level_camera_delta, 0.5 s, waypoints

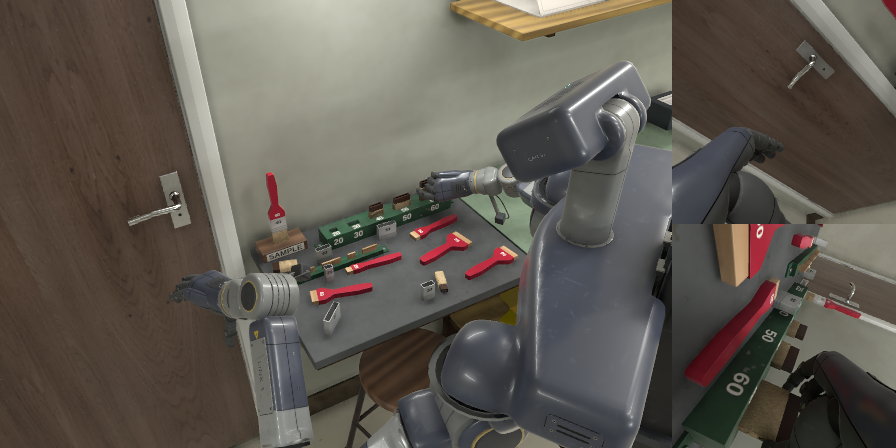R 195 881 1313, -40 35 85, -90 1 -43, 37, tips 14 11 124, 15 81 125, 6 45 63, -10 43 55, -22 42 50. L -274 729 720, -37 92 13, 63 35 -70, 96, tips 15 12 123, 21 -106 124, 4 -106 125, -13 -107 122, -28 -104 102. Base. Camera 959, -4 60 80, 100 7 0

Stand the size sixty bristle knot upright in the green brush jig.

R500523499500500500485t501524496i502476496m500500500r500500500l500500500 L500500500 B500500500
